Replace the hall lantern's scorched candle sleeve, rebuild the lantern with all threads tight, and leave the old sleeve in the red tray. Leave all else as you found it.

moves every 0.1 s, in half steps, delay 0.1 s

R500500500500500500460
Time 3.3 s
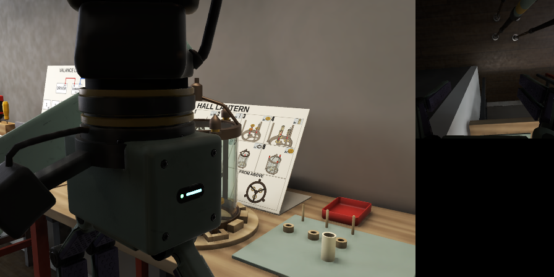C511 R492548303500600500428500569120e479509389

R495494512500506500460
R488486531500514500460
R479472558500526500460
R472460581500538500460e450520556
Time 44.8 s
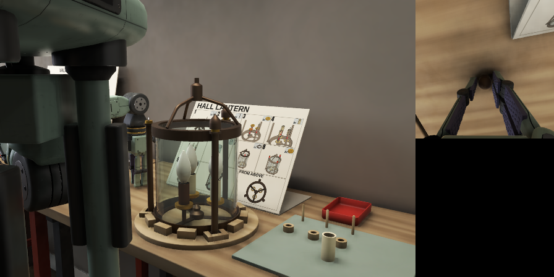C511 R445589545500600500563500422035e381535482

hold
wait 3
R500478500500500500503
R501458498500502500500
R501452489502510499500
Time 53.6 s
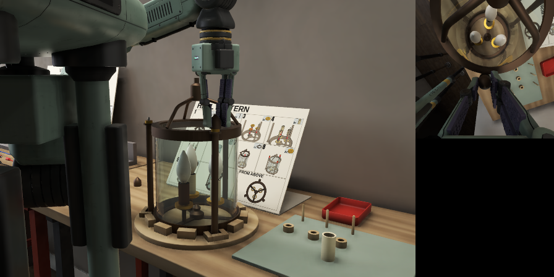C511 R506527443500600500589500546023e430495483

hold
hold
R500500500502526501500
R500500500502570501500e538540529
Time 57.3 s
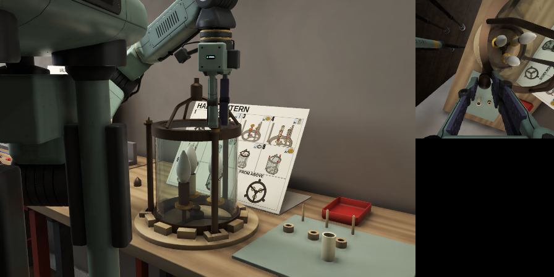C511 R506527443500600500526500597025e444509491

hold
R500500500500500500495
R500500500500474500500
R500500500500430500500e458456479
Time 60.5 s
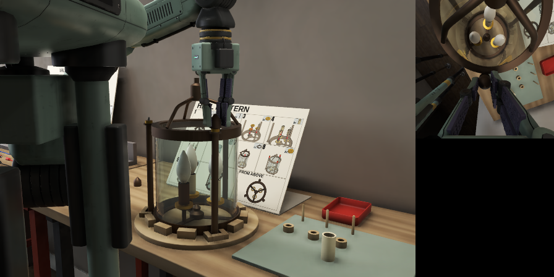C511 R506526443500600500589499545023e431496484

R501500502500500500510
R501500502500500500508
hold
hold
hold
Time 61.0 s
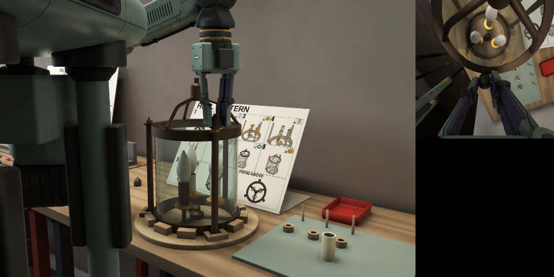C511 R506526443501600500589499547024e431496484

R500500500
R499500498500510500500
R499500498501548502500e527530521
R500500500501590502500
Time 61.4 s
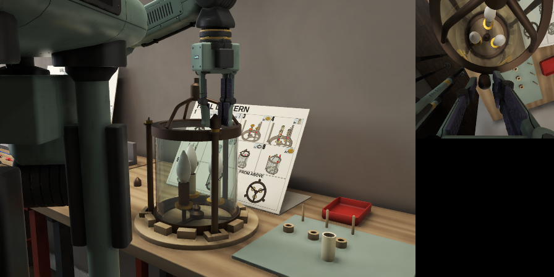C511 R506526443501600500591499541032e432496484

R502500501500612500500e562568540
R500500500500618500500e553558530
R500502500500618500500e529532514
R500502500501618502500e507506502
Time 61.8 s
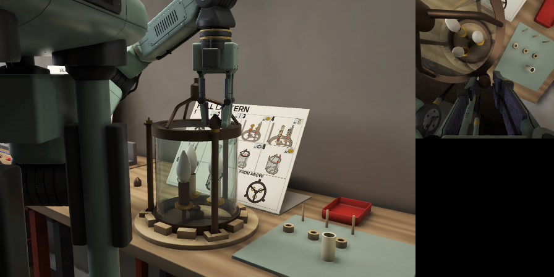C511 R506526443501600500594499465032e442508491

R500500500501618502500e499496498
R500498500500616500500e499498498
R500500500500614500500e500500500
R500500500500616500500e500500500
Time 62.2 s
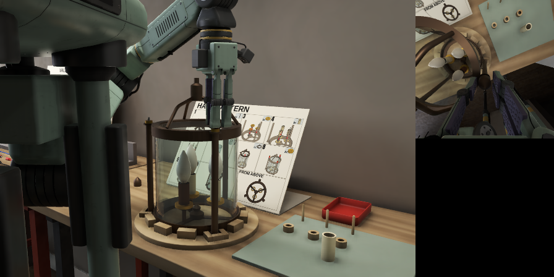C511 R506526443500600500537500407032e443509491

R499500498500620500500e500498500
R500500500500618500500e498500501
R500500500500618500500e498500501
R500500500500618500500e500500500
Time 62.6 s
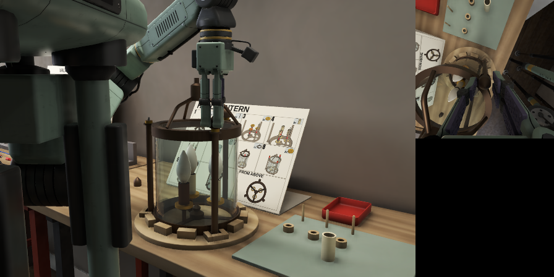C511 R506526443500600500455500411032e443508491

R500500500500616500500e500500500
R500500500500616500500e500500500
R500500500500616500500e500500500
R500500500500616500500e500500500
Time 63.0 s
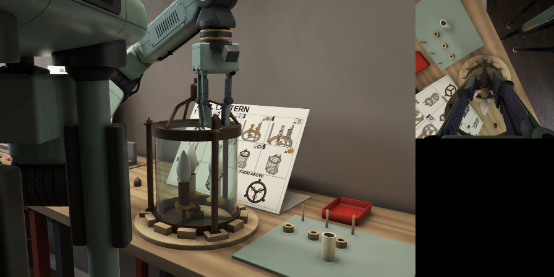C511 R506526443500600500403500474032e443509491

R500500500500616500500e500500500
R500500500500618500500e499498498
R500500500500616500500e499498498
R500500500500616500500e500500500
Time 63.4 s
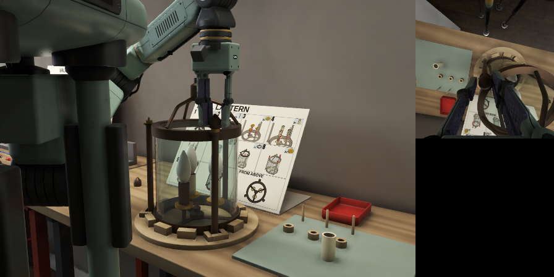C511 R506526443500600500416500555032e443509491

R500500500500614500500e500498500
R500500500500618500500e500498500
R500500500502618499500e499498498
R500500500502612499500e499498498
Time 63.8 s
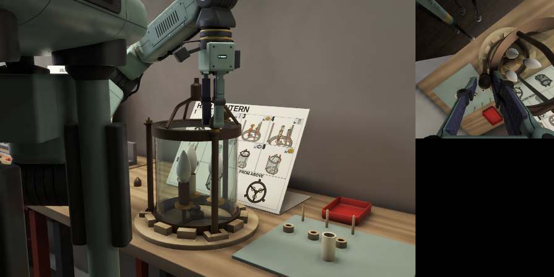C511 R506526443500600500484500599032e443509491

R500500500500570500500
R500500500500528500500e500500500
hold
hold
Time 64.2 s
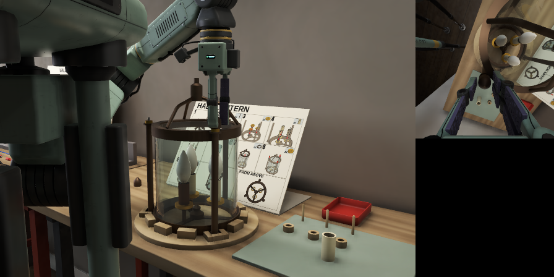C511 R506526443501600500526500597032e443509491

R500500500500500500488
hold
hold
hold
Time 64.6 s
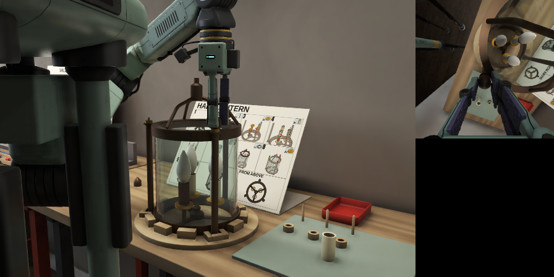C511 R506526443501600500526500597024e443509491

hold
hold
R498500501500492500495
R498500501500452500500
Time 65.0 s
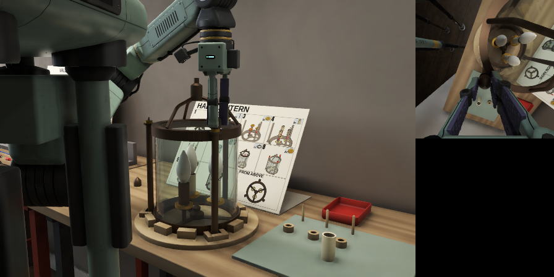C511 R506526443501600500525500597024e443509491

R500500500500410500500
R500500500500388500500e441432461
R500500500500382500500e456448469
R500500500500382500500e481476485
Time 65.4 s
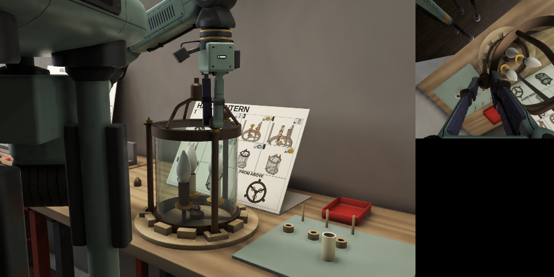C511 R506526443501600500464500593024e435500487

R500500500498382501500e498496499
R500500500498382501500e501502502
R500500500500382500500e501504502
R500500500500382500500e501504502
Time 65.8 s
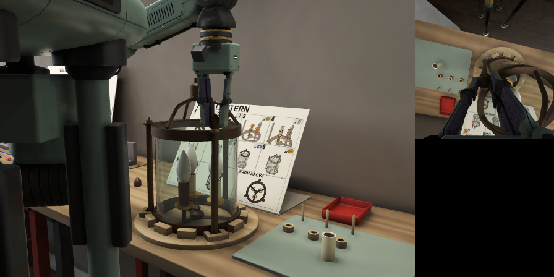C511 R506526443500600500406500535024e433497485

R500500500500384500500e501502502
R500500500499382498500e501502502
R500500500500384500500e501502502
R500500500500384500500e502502501
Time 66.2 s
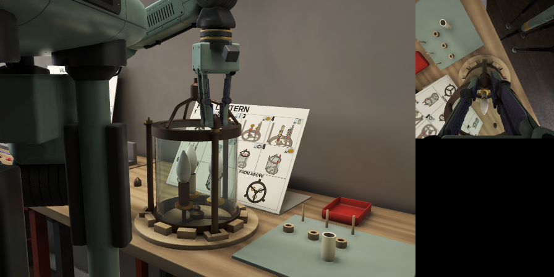C511 R506526443500600500411500454024e433497485

R500500500502382499500e502502501
R502500499502384499500e502502501
R502500499502382499500e502500499
R502500499501382498500e500500500
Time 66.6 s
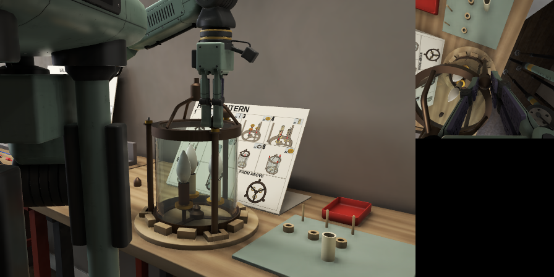C511 R506526443500600500475500403023e434498485

R502500499501384498500e495496497
R500500500500382500500e494494495
R502500501500384500500e497496497
R501500502500382500500e500500500
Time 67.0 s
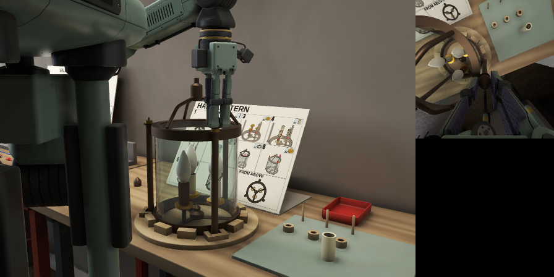C511 R506526443500600500555500416023e433497485

R501500502502384499500e502502501
R501500502502384499500e502502501
R501500502500384500500e502500499
R501500502500384500500e494492493
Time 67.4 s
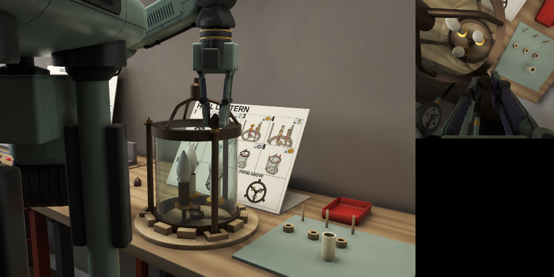C511 R506526443500600500599500485023e433498485

R501500502500392500500e491488492
R501500502500430500500
Re497494497
hold
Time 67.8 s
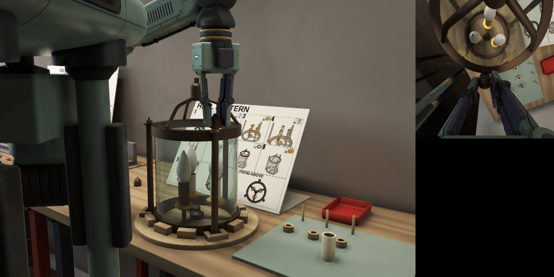C511 R506526443500600500589500545023e431496484

hold
R501500502502500499510
R501500502502500499508
hold
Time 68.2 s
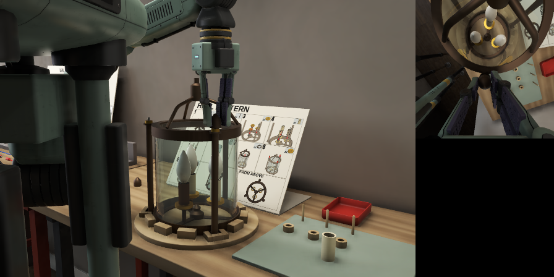C511 R506526443500600500589500546023e432496484

hold
hold
hold
R499500498500508500500
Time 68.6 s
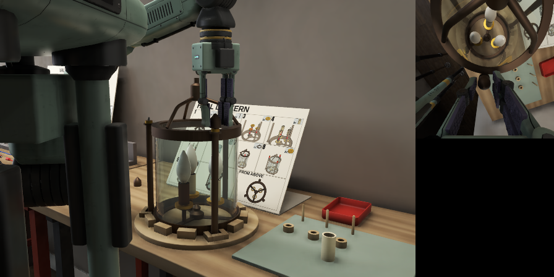C511 R506526443501600500589499546032e431496484

R499500498500546500500
R500500500501590502500e548554536
R501500502501614502500
R501500502500616500500e554558528
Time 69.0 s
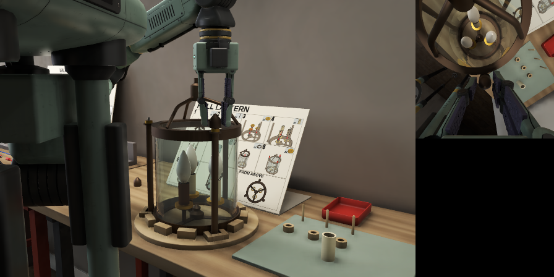C511 R506526443500600500600500505032e436501487

R500500500500616500500e529530512
R499500498500618500500e511510503
R499500498501616502500e502498499
R500500500501614502500e500498500
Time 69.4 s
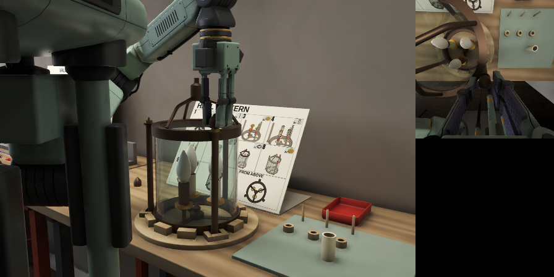C511 R506526443500600500571500429032e443509491

R500500500500616500500e499498498
R500500500500616500500e498500501
R500500500500616500500e498500501
R500500500500618500500e500500500
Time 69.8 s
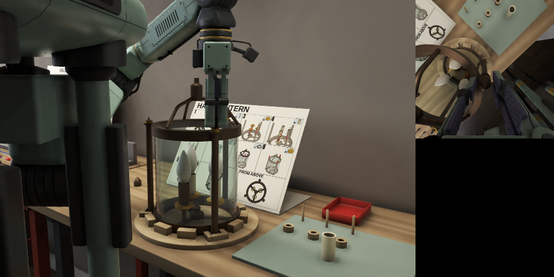C511 R506526443500600500495500400032e443508491

R500500500500616500500e498500501
R500500500500618500500e498500501
R500500500500618500500e500500500
R500500500500616500500e500500500
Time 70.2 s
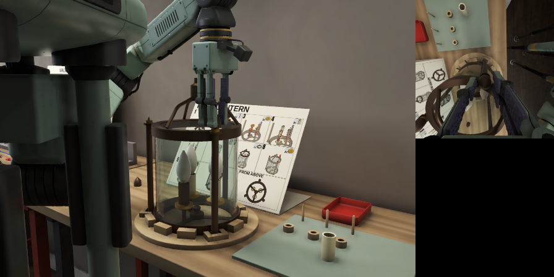C511 R506526443500600500422500437032e443508491

R500500500500616500500e500500500
R500500500500616500500e499498498
R500500500500616500500e499498498
R500500500500616500500e500500500
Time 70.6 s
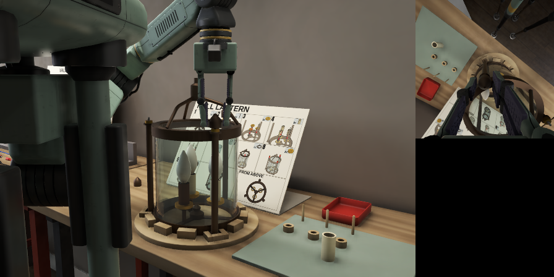C511 R506526443500600500401500515032e443508491

R500500500500618500500e500500500
R500500500500614500500e500500500
R500500500500616500500e500500500
R500500500500616500500e500500500
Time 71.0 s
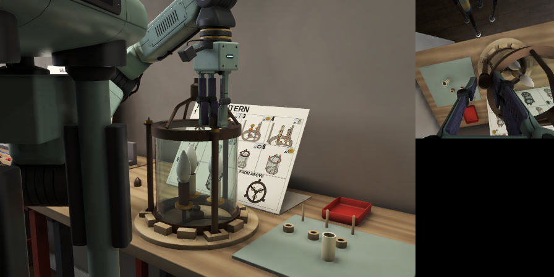C511 R506526443500600500445500583032e443509491

R500500500502618499500e499498498
R500500500502610499500e499498498
R500500500500572500500e500498500
hold
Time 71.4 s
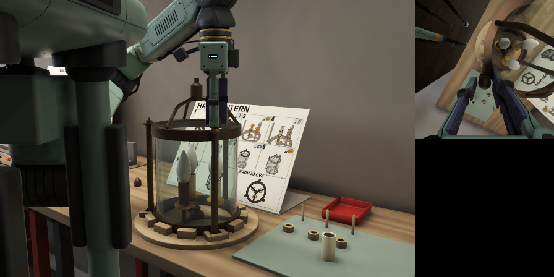C511 R506526443501600500520500598032e443509491

hold
hold
R500500500500500500488
hold
hold
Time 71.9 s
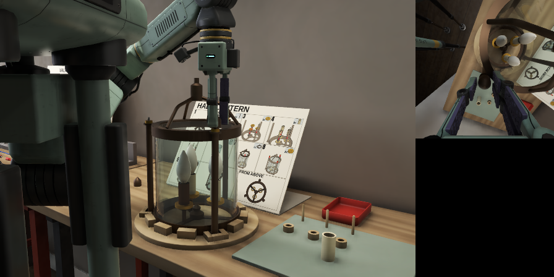C511 R506526443500600500525500597031e443508491

hold
hold
hold
R500500500500492500495
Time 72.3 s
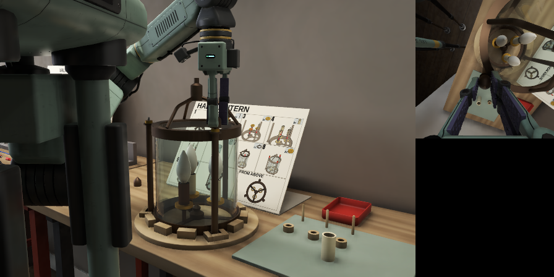C511 R506526443500600500525500597023e443508491

R500500500500454500500
R500500500500412500500e450446473
R500500500500388500500
R500500500500384500500e462456471
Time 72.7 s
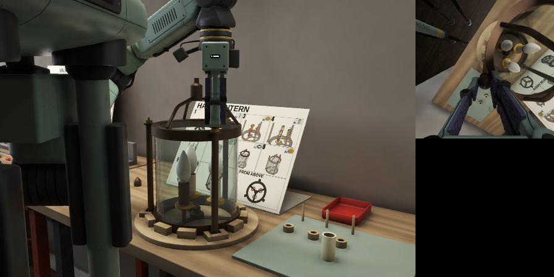C511 R506526443500600500494500600023e438503489

R500500500500382500500e483480486
R500500500500384500500e497494497
R500500500500384500500e500498500
R500500500500384500500e502502499
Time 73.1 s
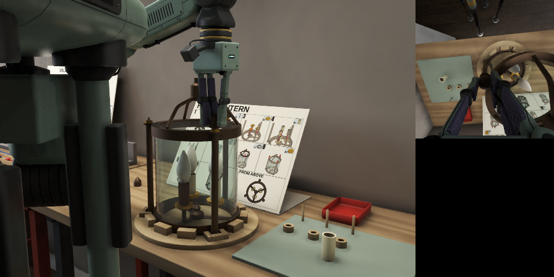C511 R506526443500600500422500563023e433497485

R500500500500382500500e502502501
R500500500500384500500e502502501
R500500500500382500500e502502501
R500500500500384500500e502502501
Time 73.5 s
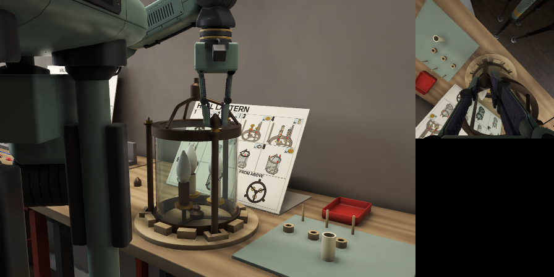C511 R506526443500600500401500483023e433497485

R500500500500384500500e502502501
R500500500500382500500e501502502
R500500500500384500500e501502502
R500500500500384500500e501502502
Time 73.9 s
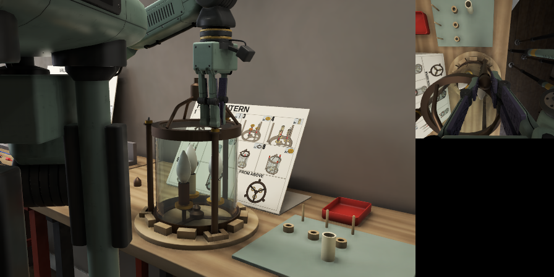C511 R506526443500600500446500416023e433498485

R500500500500384500500e501502502
R500500500499384498500e501504502
R500500500499382498500e500502500
R500500500500382500500e494494495
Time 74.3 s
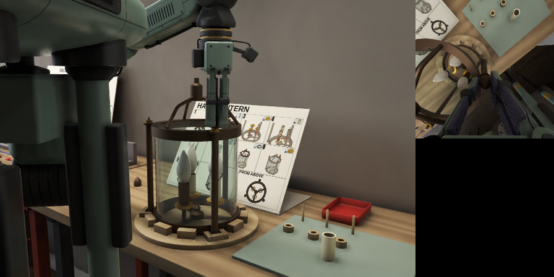C511 R506526443500600500526500403023e434498485

R500500500500384500500e496492495
R500500500500384500500e498498499
R500500500500384500500e502502501
R500500500500382500500e502502501
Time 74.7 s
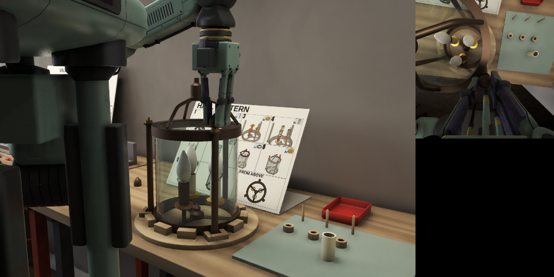C511 R506526443500600500589500454023e433497485

R500500500500380500500e494492495
R500500500500392500500e489488491
R500500500500428500500
R500500500500470500500e497496497
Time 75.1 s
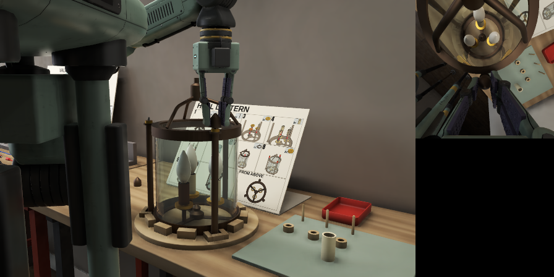C511 R506526443500600500594500534023e432496484

hold
hold
R500500500500500500510
R500500500500500500508
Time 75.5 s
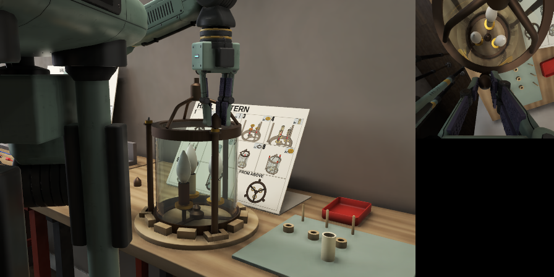C511 R506526443500600500589500546023e432495484

hold
hold
R500500500500508500500
R500500500500548500500
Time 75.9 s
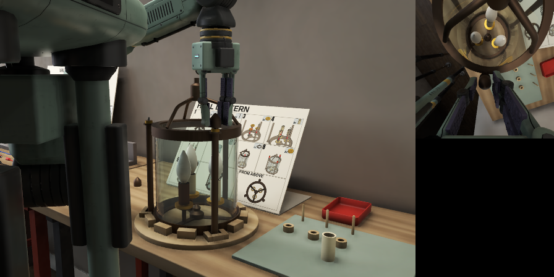C511 R506526443500600500589500546031e432495484

R500500500500590500500e546554537
R502500501500612500500
R502500501500616500500e554556528
R500500500500616500500e529532514
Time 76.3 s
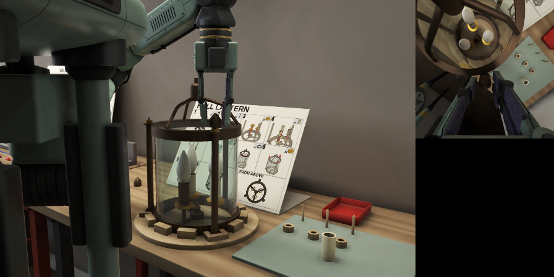C511 R506526443500600500600500495031e439504489

R500500500500616500500e509510504
R499500498502616499500e502498499
R499500498502618499500e499498498
R500500500500618500500e499498498
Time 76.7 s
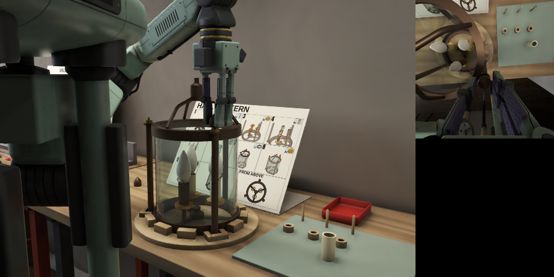C511 R506526443500600500564500423031e443508491

R501500502501616502500e500500500
R500500500501620502500e500498500
R499500498500618500500e498500501
R500500500500618500500e498500501
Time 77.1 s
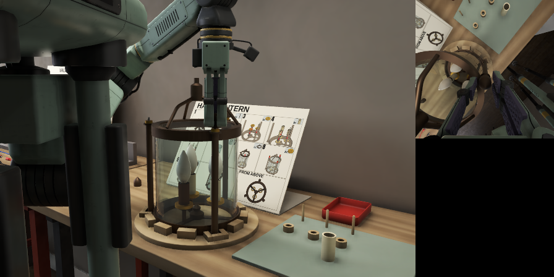C511 R506526443500600500485500401031e443508491

R501500502500616500500e498500501
R500500500500616500500e498500501
R500500500500616500500e498500501
R500500500500616500500e500500500
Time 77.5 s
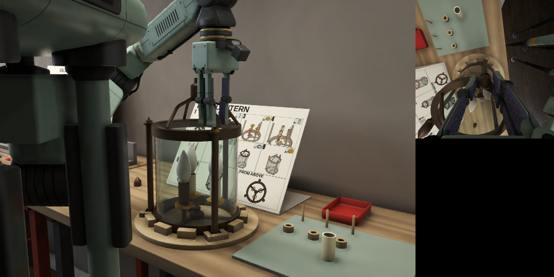C511 R506526443500600500416500445031e443508491

R500500500501616502500e500500500
R500500500501618502500e500500500
R500500500500618500500e500500500
R500500500500614500500e498500501
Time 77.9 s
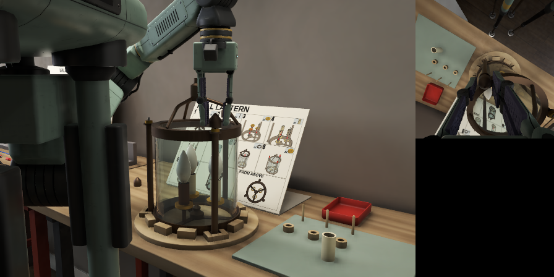C511 R506526443500600500404500527031e443508491

R500500500500610500500e498500501
R500500500500572500500e500500500
R500500500500528500500
hold
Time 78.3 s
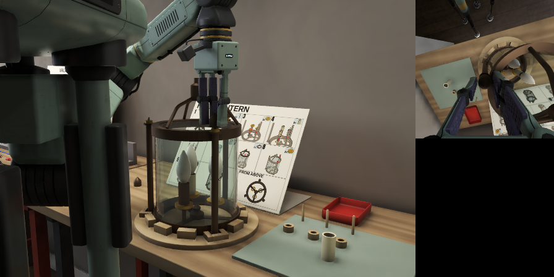C511 R506526443500600500444500583031e443508491

hold
R500500500500498500488
hold
hold
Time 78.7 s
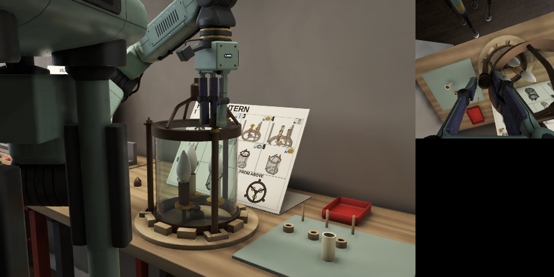C511 R506526443500600500445500584029e443508491

hold
hold
hold
R500500500500492500495
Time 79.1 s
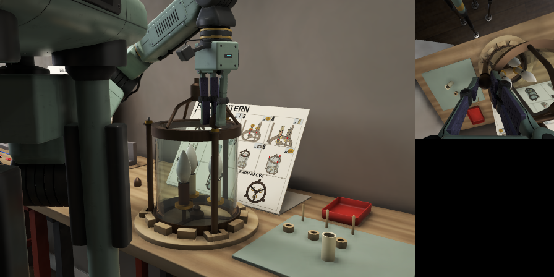C511 R506526443500600500445500584023e443508491

R498500501500454500500
R498500501500412500500
R498500501500386500500
R500500500500382500500e463456473
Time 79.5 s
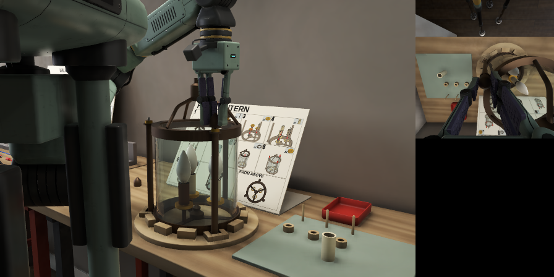C511 R506526443501600500417501555023e438504489

R500500500501380502500e483476484
R500500500500384500500e493490492
R500500500500380500500e496494495
R500500500500382500500e500500500
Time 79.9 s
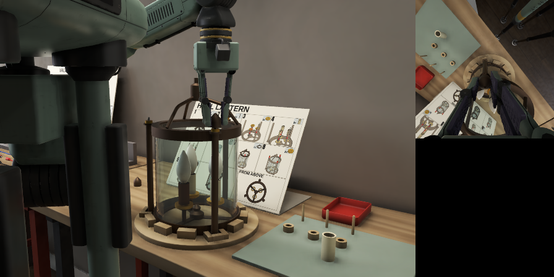C511 R506526443500600500403500475023e433497485

R500500500500382500500e502500501
R500500500500384500500e502502501
R500500500500382500500e501502502
R500500500500382500500e501502502
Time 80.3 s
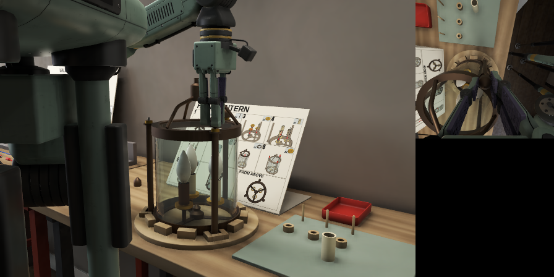C511 R506526443500600500455500411023e433497485

R500500500500382500500e501502502
R502500499500382500500e501502502
R502500499499384498500e501502502
R502500499499384498500e501502502
